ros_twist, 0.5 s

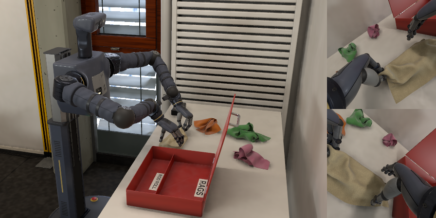R 489 44 856, 1 4 -100, 100 5 2, 94, tips 15 -8 124, 21 101 125, 4 101 125, -13 102 121, -28 101 104. L 498 224 842, -2 -26 -97, -97 24 -5, 0, tips 15 -37 124, 21 -51 126, 2 -47 125, -12 -46 122, -27 -49 109. Base. Camera 1031 -1624 1747, -31 87 -38, 94 33 0

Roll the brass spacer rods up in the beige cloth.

right_twist: {linear: {x: 0.001, y: 0.008, z: -0.058}, angular: {x: 0.00, y: 0.00, z: 0.00}}
right_gripper: {position: 0.094}
right_thumb: {thumb_x: 0.000, thumb_y: 0.000, thumb_z: 0.000}
right_index: {index_x: 0.000, index_y: 0.000, index_z: 0.000}
right_middle: {middle_x: 0.000, middle_y: 0.000, middle_z: 0.000}
right_ring: {ring_x: 0.000, ring_y: 0.000, ring_z: 0.000}
right_little: {little_x: 0.000, little_y: 0.000, little_z: 0.000}
left_twist: {linear: {x: 0.000, y: 0.000, z: 0.000}, angular: {x: 0.00, y: 0.00, z: 0.00}}
left_gripper: {position: 0.000}
left_thumb: {thumb_x: 0.000, thumb_y: 0.000, thumb_z: 0.000}
left_index: {index_x: 0.000, index_y: 0.000, index_z: 0.000}
left_middle: {middle_x: 0.000, middle_y: 0.000, middle_z: 0.000}
left_ring: {ring_x: 0.000, ring_y: 0.000, ring_z: 0.000}
left_little: {little_x: 0.000, little_y: 0.000, little_z: 0.000}
cmd_vel: {linear: {x: 0.000, y: 0.000}, angular: {z: 0.000}}
